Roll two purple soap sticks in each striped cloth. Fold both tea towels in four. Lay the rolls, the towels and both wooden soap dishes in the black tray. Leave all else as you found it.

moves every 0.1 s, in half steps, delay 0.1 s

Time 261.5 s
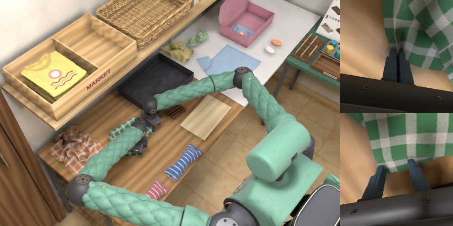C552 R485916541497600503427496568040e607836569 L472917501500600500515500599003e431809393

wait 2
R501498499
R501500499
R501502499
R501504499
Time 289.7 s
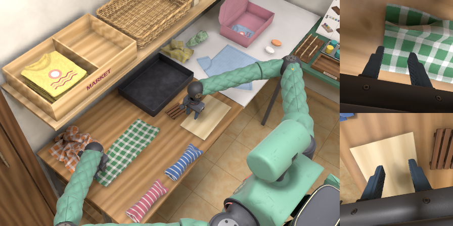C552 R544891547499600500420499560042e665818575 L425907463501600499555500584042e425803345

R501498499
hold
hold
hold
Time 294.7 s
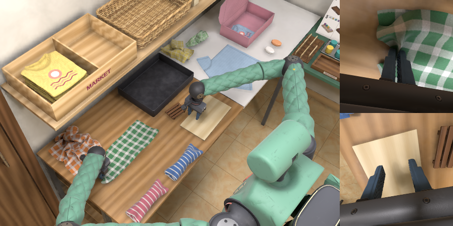C552 R545891546500600500420500560042e667818574 L426917464499600500555500584006e424809348

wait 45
L501498499
hold
L503494497
L503488497500500500495
L503482500
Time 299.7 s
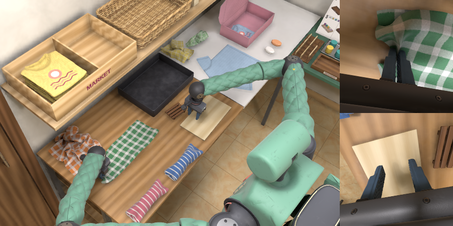C552 R545891547500600500420500560042e667818574 L426916464499600500555500584005e424809348

L504478501
L504472501
L503468503
L504464504
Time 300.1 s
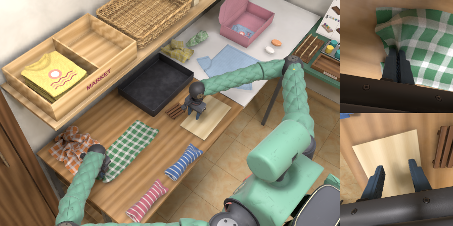C552 R545891546500600500420500560042e667818574 L426913464499600500555500584003e424807347

L504464504
L504476501
hold
hold
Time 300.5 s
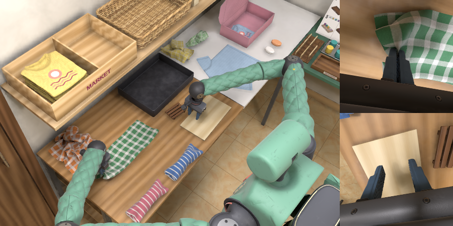C552 R545891546500600500420500560042e667818574 L427906465499600500555500584003e424805347

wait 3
L499498499
hold
hold
L501498499
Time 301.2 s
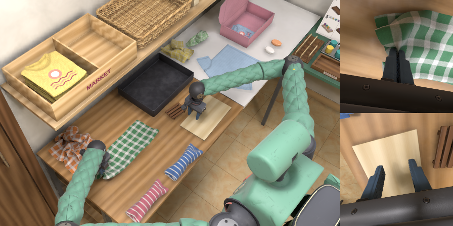C552 R545891546500600500420500560042e667818574 L427906465499600500555500584003e424805347

hold
L501500499e499502516
L500510497e499506518
L499520496e499510518
L498526493
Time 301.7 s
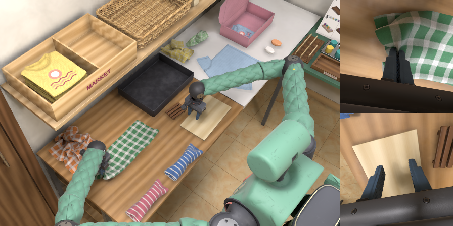C552 R545891546500600500420500560042e667818574 L427908465499600500555500584003e424805347

L499522496
L500518497
L503516500
L504514501
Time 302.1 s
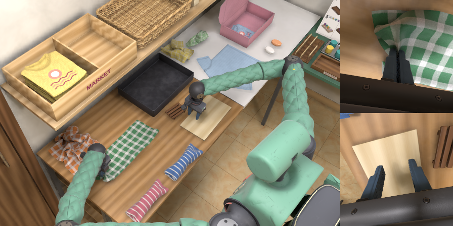C552 R545891546500600500420500560042e667819574 L426913465499600500555500584003e424807348

L506510503
hold
hold
hold
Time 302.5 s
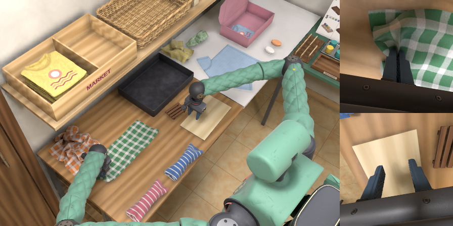C552 R545891546500600500420500560042e667819574 L427915466499600500555500584003e424809349

hold
L501494499500500500510
L501488499500500500513
L500484497
L497480497500500500509
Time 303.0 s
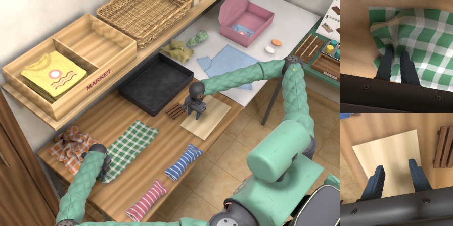C552 R545891546500600500420500560042e667819574 L427914466499600500555500584016e424808349

L494476497
L491474497500500500512
L489478497
L486484497500500500514
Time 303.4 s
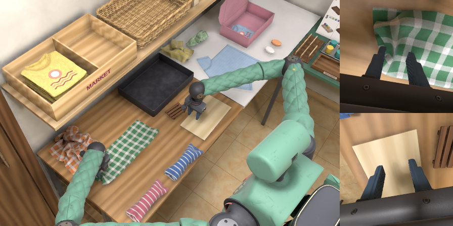C552 R545891546500600500420500560042e667819574 L426910466499600500555500584037e424807348

L483490495
L482494493e499498510
hold
L497496497
